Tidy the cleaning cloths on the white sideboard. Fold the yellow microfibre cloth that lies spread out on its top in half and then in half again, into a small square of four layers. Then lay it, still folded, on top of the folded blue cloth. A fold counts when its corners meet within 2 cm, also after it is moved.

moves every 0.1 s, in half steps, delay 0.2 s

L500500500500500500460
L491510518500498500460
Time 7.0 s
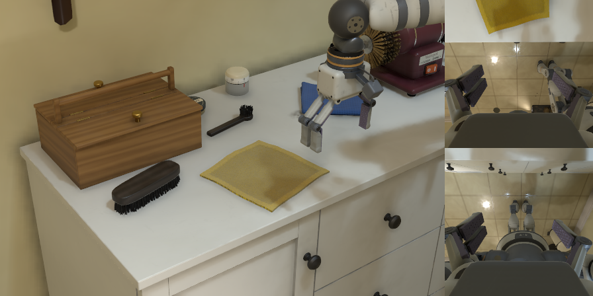C531 R648634567500600500582500558120e705598597 L554660532500600500582500558120e621601541

L478524542500494500460
L462538568500490500500
L454548584502488501460
L451556589502486501460e451558520
L451562589502486501460e446566517
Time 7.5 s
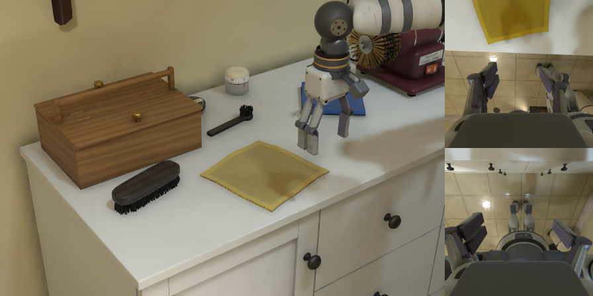C531 R648634567500600500582500558120e705598597 L547667545501600499578500563080e614608543

L453568586502486501460e445570510
L454574582504486502500
L463574566504486502460
L475564543503490504472
L488546523503494504500
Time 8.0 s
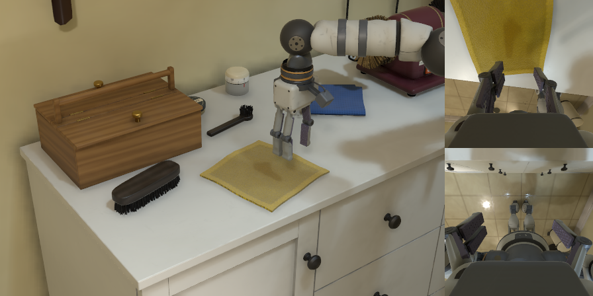C531 R648634567500600500582500558120e705598597 L535684565501600499569500572037e599626545

L495520509
L498504504502498501500
hold
hold
hold
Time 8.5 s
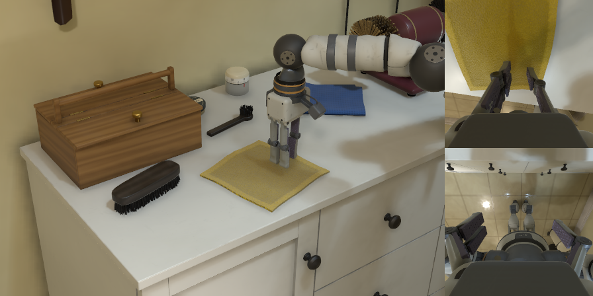C531 R648634567500600500582500558120e705598597 L534690568500600500567500574030e597630545

L500502500
L500508500
L501512498
L503512499
L502510501
L502512501501500498500
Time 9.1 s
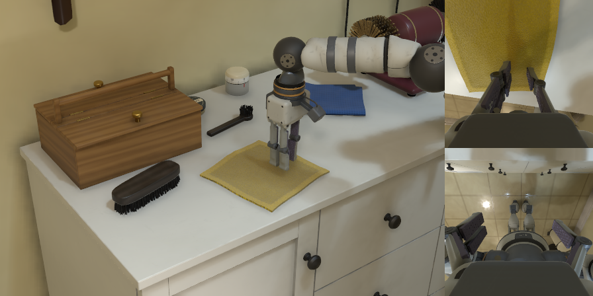C531 R648634567500600500582500558120e705598597 L534692568500600500567500574030e598631545

L500512500
L501512498
L500510500
L500508500
L500508500
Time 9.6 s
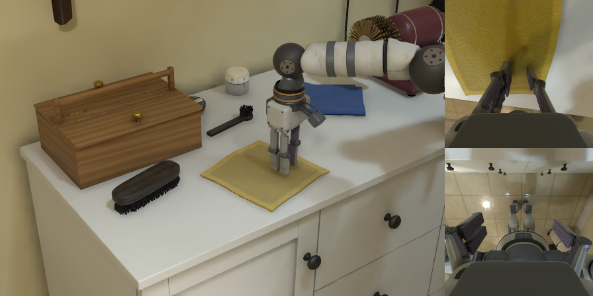C531 R648634567500600500582500558120e705598597 L534695568501600500567499574030e597632546

L500510500
L500510500
L500500500
hold
hold
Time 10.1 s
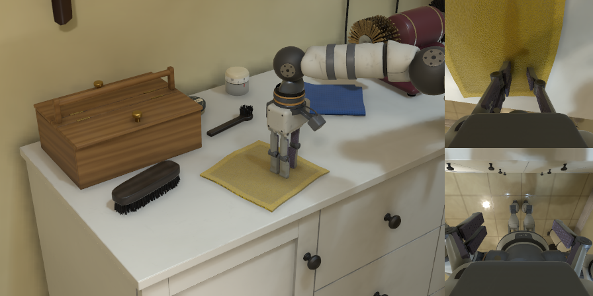C531 R648634567500600500582500558120e705598597 L534696568500600500567500574030e597633546

hold
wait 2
L520500504500504500500
L542502506501508503500
L558502510499510502500
L563500508498510499500
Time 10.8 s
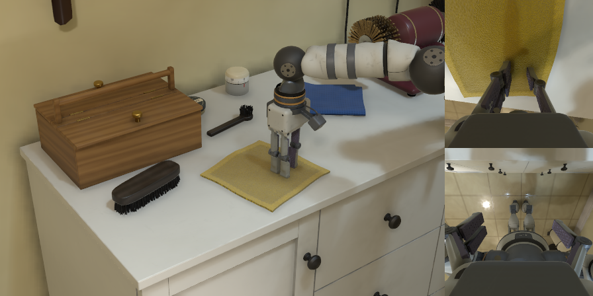C531 R648634567500600500582500558120e705598597 L537696569500600501569500573030e602630549

L556500509498510499500
L546502506498508499500
L527502505
L511502501501502498500
hold
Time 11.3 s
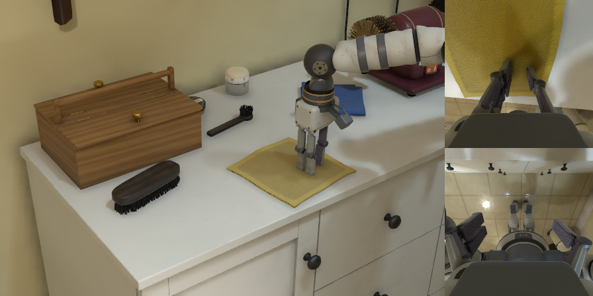C531 R648634567500600500582500558120e705598597 L550696571499600500574501567030e615625554

L500500500
L496496498
L484476492
L465454481498500499500e471492482
L437454465e445500471
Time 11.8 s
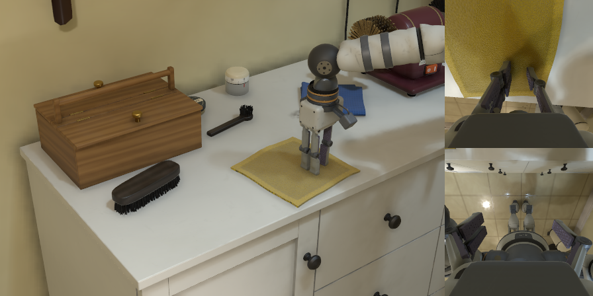C531 R648634567500600500582500558120e705598597 L551696571500600501575500567030e615624553

L414470453
L401490443
L405506445
L424522455500500500500
L446528469
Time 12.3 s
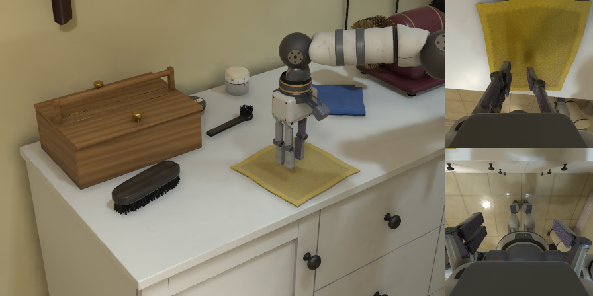C531 R648634567500600500582500558120e705598597 L531687560501600499575500567030e594627541

L470522484
hold
hold
hold
hold
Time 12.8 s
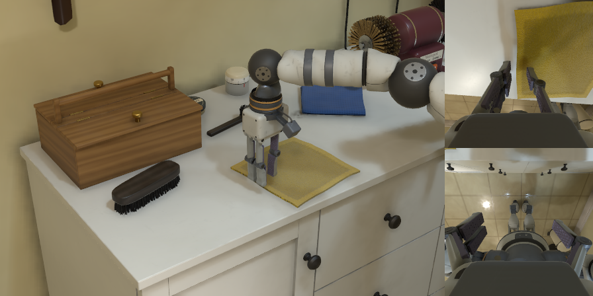C531 R648634567500600500582500558120e705598597 L522692554501600499575500567030e586633534

hold
L500502500
L500508500
L501512503
L501512503
L502512501502498501500
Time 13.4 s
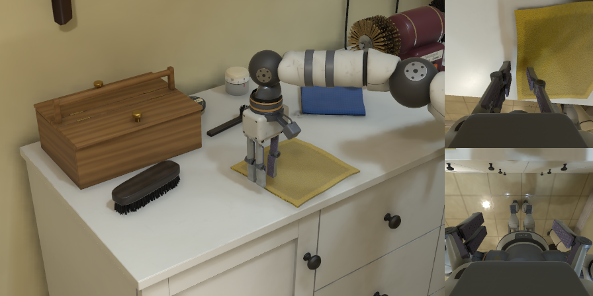C531 R648634567500600500582500558120e705598597 L522693554501600500575500567030e586634535

L500512500
L500510500
L500510500
L500510500
L500510500
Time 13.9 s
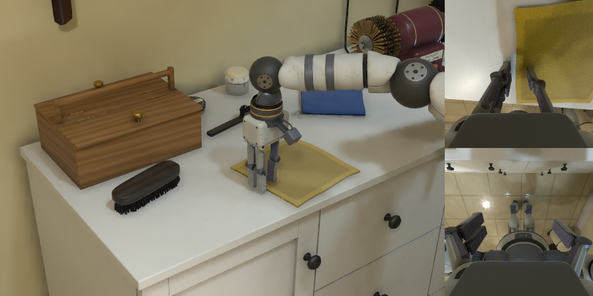C531 R648634567500600500582500558120e705598597 L522696554500600500574500567030e587634536

L500500500
hold
hold
hold
hold
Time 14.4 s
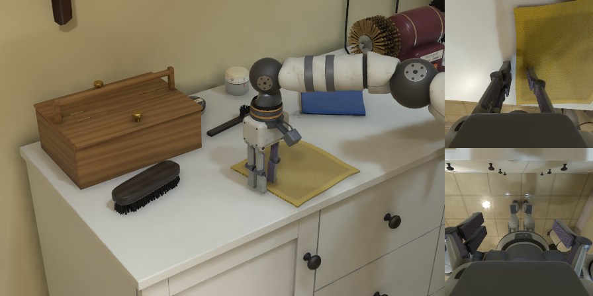C531 R648634567500600500582500558120e705598597 L522696554500600500574499567030e587634536

hold
L500502500500500500470
hold
hold
hold
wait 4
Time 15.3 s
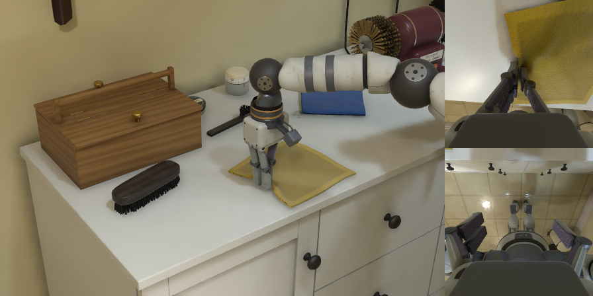C531 R648634567500600500582500558120e705598597 L522697554500600500574499567003e587634536

hold
L503480504496500503500
L509460509495502506500
L518452518491502509500
L527458526490500511500
L536470535489500512500
L543480538490500511500
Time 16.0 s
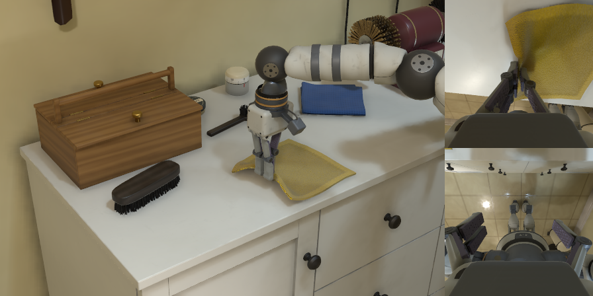C531 R648634567500600500582500558120e705598597 L524690556497600497574504567003e590630538

L546490542
L544500541
L542510540504500493500
L542514540508500489500
L540518539512500486500e511506508
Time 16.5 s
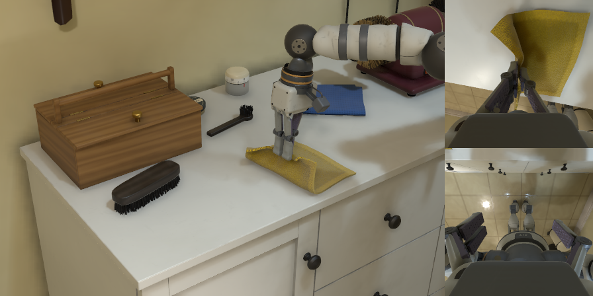C531 R648634567500600500582500558120e705598597 L534686566490599491574514566003e603626548

L539518538514500487500
L539520538509500491500
L539522537
L535522532
L525516525
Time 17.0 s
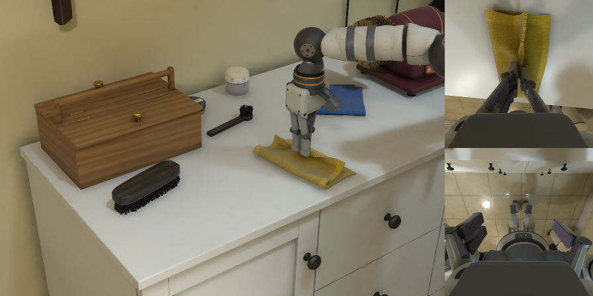C531 R648634567500600500582500558120e705598597 L545690577499600500574501567003e607627550

L513510514
hold
hold
hold
hold
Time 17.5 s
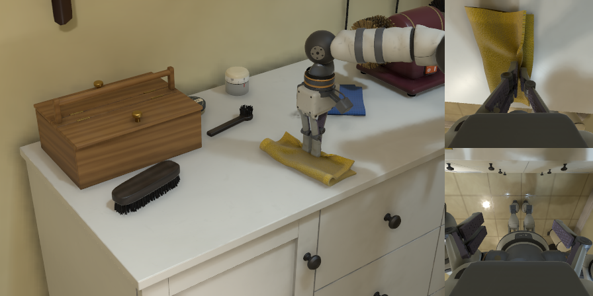C531 R648634567500600500582500558120e705598597 L550694582499600500574501567003e611628553

L500500500500498500530
hold
hold
hold
hold
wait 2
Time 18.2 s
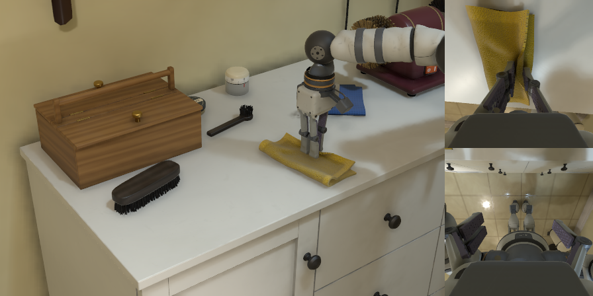C531 R648634567500600500582500558120e705598597 L550694582499600500574501568026e611628553

Le491482491
Re503496499 L501500498e483470480
Le481466476
Le479472475
Le477474474
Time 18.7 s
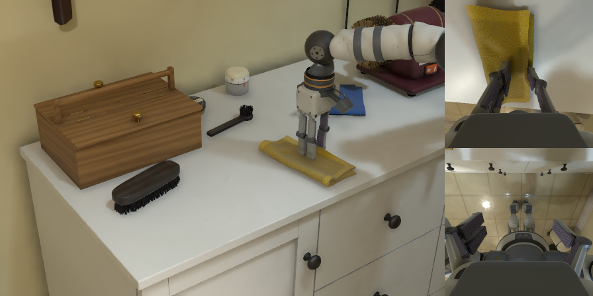C531 R648634567500600500582500558120e705597597 L550693582499600500574501568034e610625551

Le474476473
L501494498e479480475
L502476496e489478483
L507466488501488498500e505474487
L511460474505456498500e524456485
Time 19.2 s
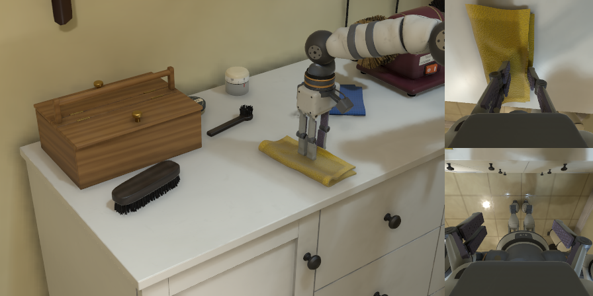C531 R648634567500600500582500558120e705598597 L550693582499600500574501568034e604617543

L515468458509424500500e537446486
L520478449510408498500e546446486
L523492444510404498500
L521500443510404498500
L521510443510402498500
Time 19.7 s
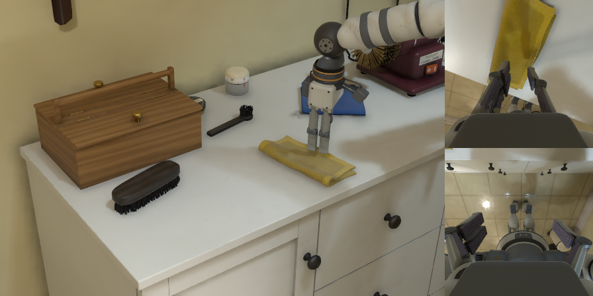C531 R648634567500600500582500558120e705598597 L554685574499600505535496594034e611607540

L520516445510404498500
L519522451508410497500
L513526466505426498500
L507522479504448500500
L503512490503476499500
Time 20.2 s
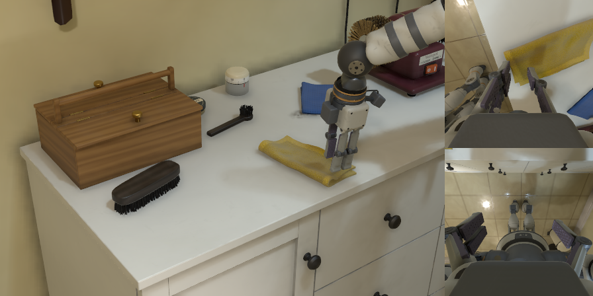C531 R648634567500600500582500558120e705598597 L559688560492599512452486587034e622600539

hold
hold
hold
L499502502
L498506504
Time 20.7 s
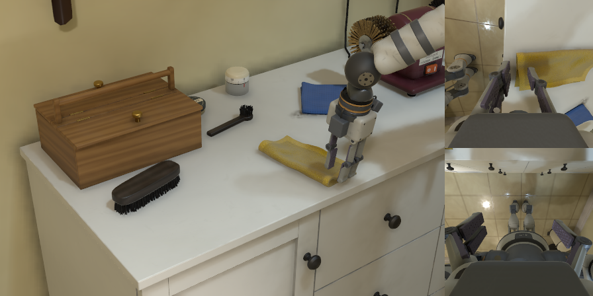C531 R648634567500600500582500558120e705597597 L560691557490599512433484572034e624600540

L498510504498498499500
L498512504
L496512503
L495510504
L495510504499500502500
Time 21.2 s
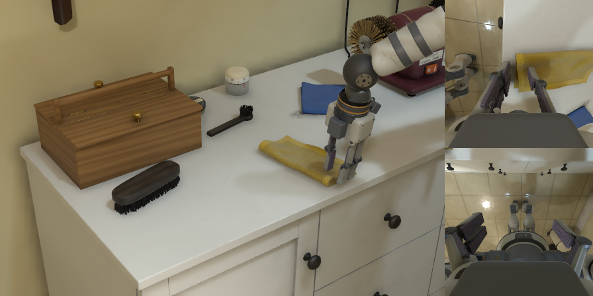C531 R648634567500600500582500558120e705597597 L560693558490599511432485572034e623601542

L498510504
L499510502
L500510500
L500510500
L500510500
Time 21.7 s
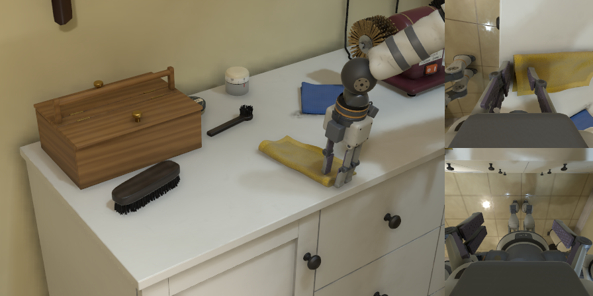C531 R648634567500600500582500558120e705597597 L559696559489599510432485572034e621603543

L500500500
hold
hold
hold
hold
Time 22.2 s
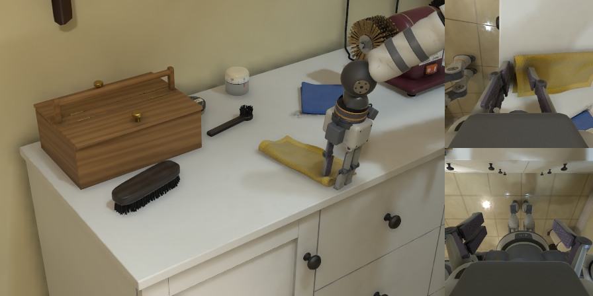C531 R648634567500600500582500558120e705598597 L559696559490599511432485572034e621603543

hold
L500500500500500500466
L500502500
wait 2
L502500496
L511494488
L521486477501500498500
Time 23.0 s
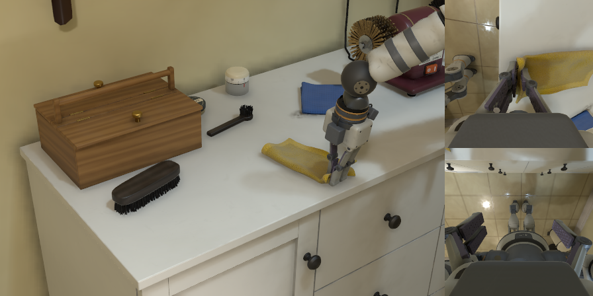C531 R648634567500600500582500558120e705597597 L559696559489599511432485572005e621603543

L529488466
L534494461
L532500465
L528500472
L516500483
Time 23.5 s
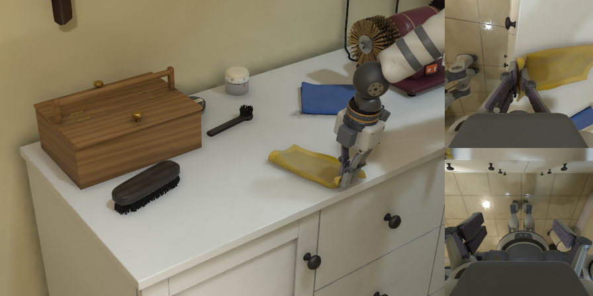C531 R648634567500600500582500558120e705597597 L565694552490599512432484572005e625598539

hold
hold
hold
L496492503494500495500
L495484506488498489500
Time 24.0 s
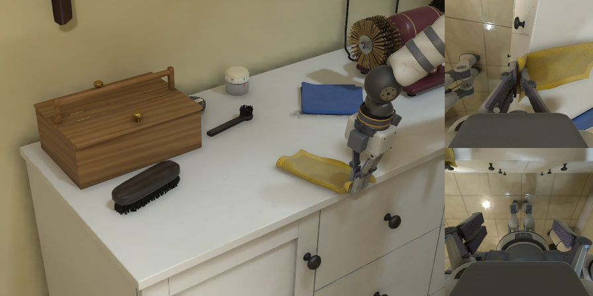C531 R648634567500600500582500558120e705597597 L568694548490599511432485572005e627596537

L495480506482498486500
L492478507484498487500
L485468512488496489500
L477462517491494491500
L469464524491494491500
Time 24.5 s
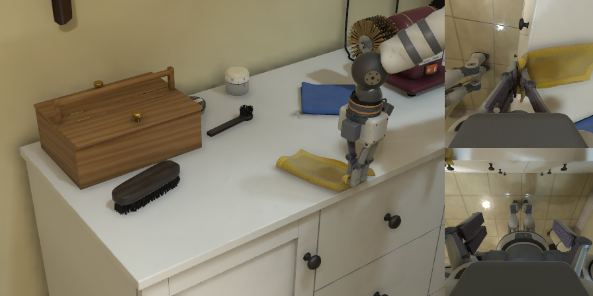C531 R648634567500600500582500558120e705597597 L567690550498600501431498572005e626600541

L465472529491494491500
L460480533493494492500
L457488534495494493500
L455498533497494496500
L456506536500492500500
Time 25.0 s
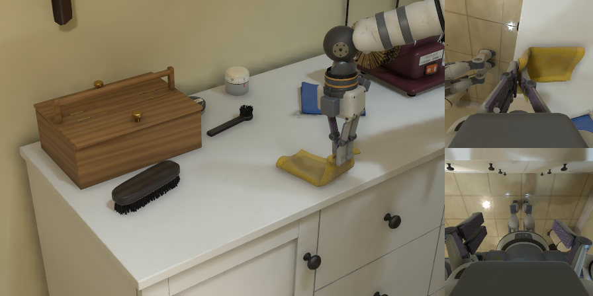C531 R648634567500600500582500558120e705597597 L559682556507600493428510568005e618605543

L457512534505492503500
L459514535506494505500
L460520533511494510500
L463526532513494514500
L465530529510494512500
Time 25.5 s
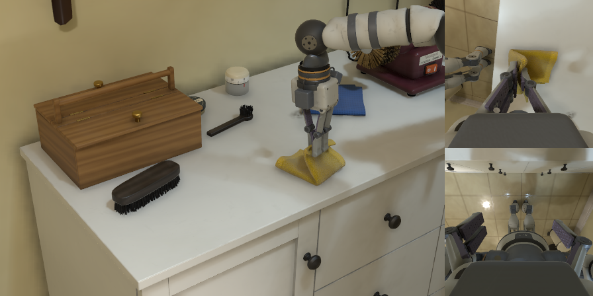C531 R648634567500600500582500558120e705597597 L548683564508599493424510564005e605615543

L465532527505494507500
L472532524504494505500
L480528517504496502500
L488516510
L495506504502498501500
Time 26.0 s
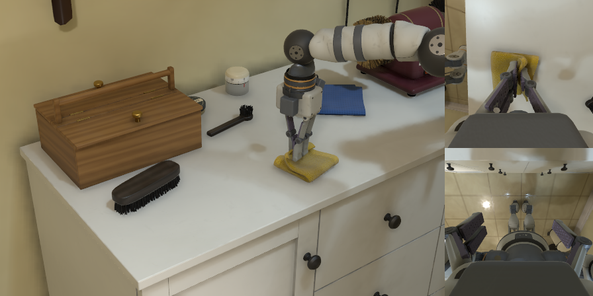C531 R648634567500600500582500558120e705597597 L539690571501600499420501560005e599623543

hold
hold
hold
L498500499500500500523
hold
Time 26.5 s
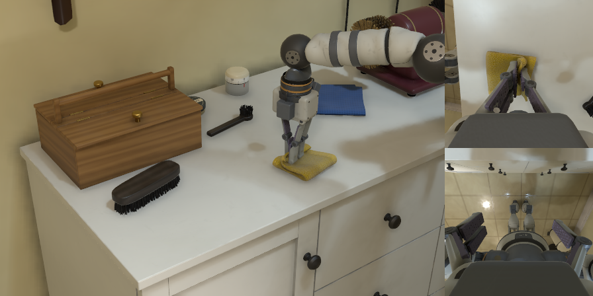C531 R648634567500600500582500558120e705597597 L538692573500600500420500559005e598625543

hold
hold
hold
hold
L500498500
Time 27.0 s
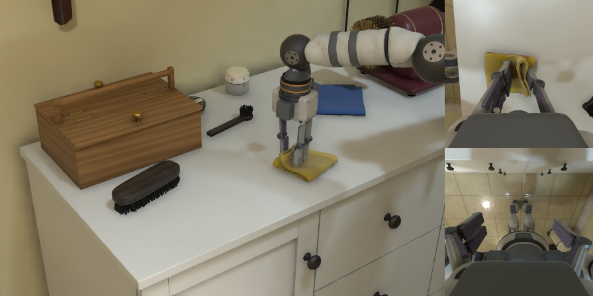C531 R648634567500600500582500558120e705597597 L537692573500600500420500559028e597625543

L493484505502500501500
L484468510504500505500
L483454516506508505500
L488448519505518507500
L493464512504516505500
hold
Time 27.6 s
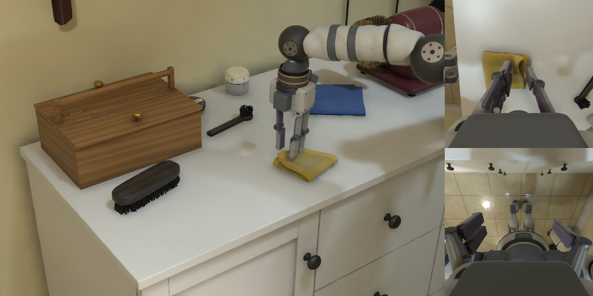C531 R648634567500600500582500558120e705597597 L535686574498600502421497561028e596625541

hold
hold
L531512505496506498500
L556524509493512496500
L553538507494510495500e541494530
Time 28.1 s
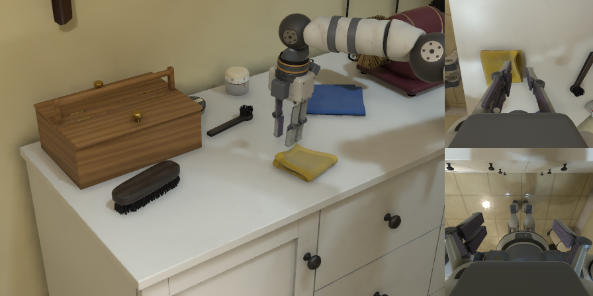C531 R648634567500600500582500558120e705597597 L535682576496600504426494567028e597623541

L530544502496504495500
L512542499497500496500
L504528500498500499500
L507514499498506499500
L513504498500512500500
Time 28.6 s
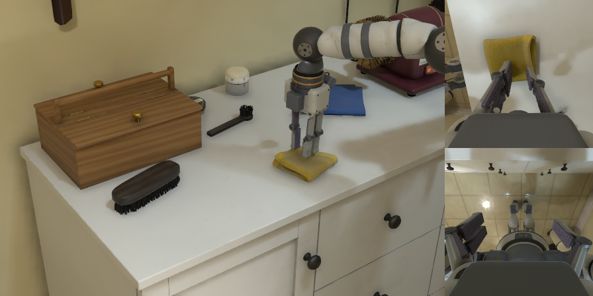C531 R648634567500600500582500558120e705597597 L544691577500600500429500571028e603623546

L514500496500514500500
L514500496500514500500
L509500500
L504500500
hold
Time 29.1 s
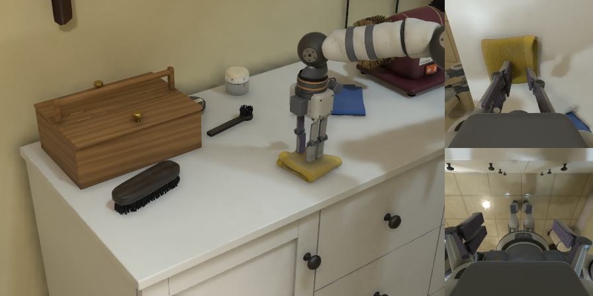C531 R648634567500600500582500558120e705597597 L547692577499600500437499578028e606620547

hold
L505500494499510497500
L514502487499522497500
L521502482500530500500
L525500479500532500500
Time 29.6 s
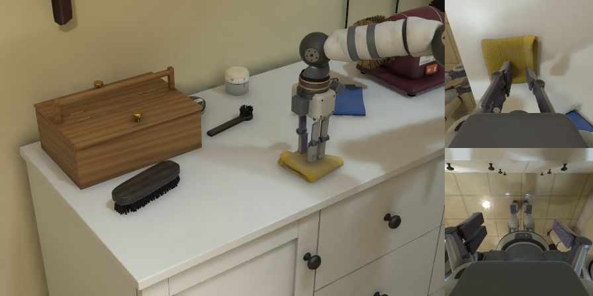C531 R648634567500600500582500558120e705597597 L547692576500600500439500579028e606620547

L526498477500534500500
L525500479498534499500
L521500482498530499500
L516500486498522499500
L508500493500512500500
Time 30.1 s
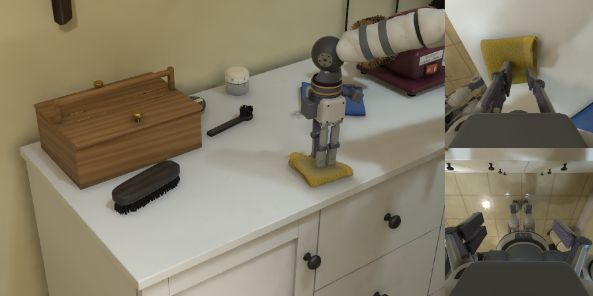C531 R648634567500600500582500558120e705597597 L553692571500600500465500594028e612612546

hold
L500500500
hold
hold
L501486503496500498496
L500472509492498498500
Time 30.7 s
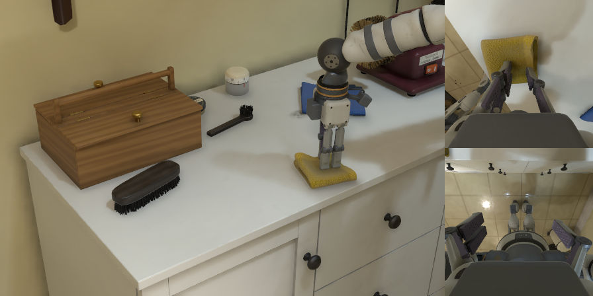C531 R648634567500600500582500558120e705597597 L555692569500600500475500597028e613610545

L499470529483482493494
L500484543475466491500
L501504541475466491500
L500520530481474492500
L501528514489486494500
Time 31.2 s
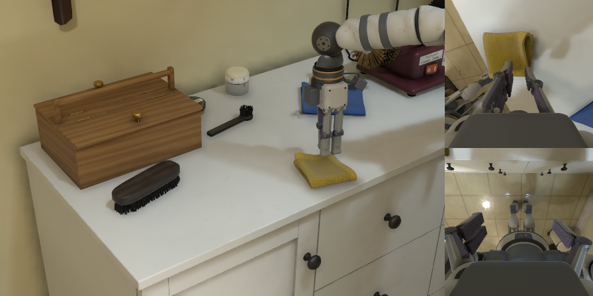C531 R648634567500600500582500558120e705597597 L556687575505599489463512592022e610617547

L500532504495494497500
L499526502
L500518500
L500508500
hold
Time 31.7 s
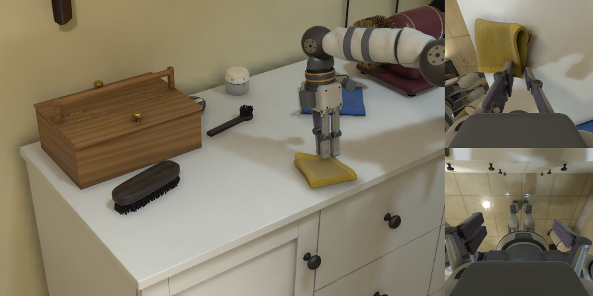C531 R648634567500600500582500558120e705597597 L556694578511597479453523585022e603630549

hold
L500500500501500498490
L500500500500500500490
L500502500500500500490
hold
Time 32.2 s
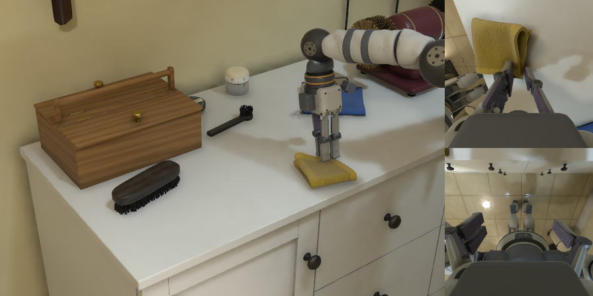C531 R648634567500600500582500558120e705597597 L556694578511597480453523585022e602630549

L499500502500500500494
L500500500500500500494
L498502499500500500494
hold
L500500500500500500495
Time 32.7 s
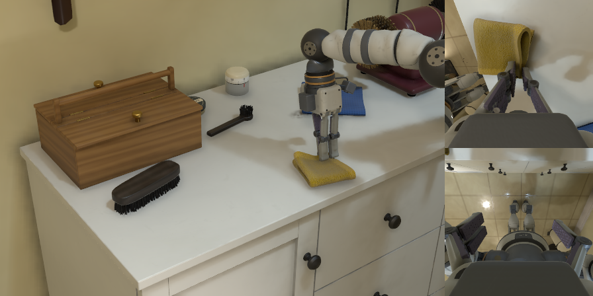C531 R648634567500600500582500558120e705597597 L556694578511597480453523585009e602631549

L500500500
hold
hold
hold
hold
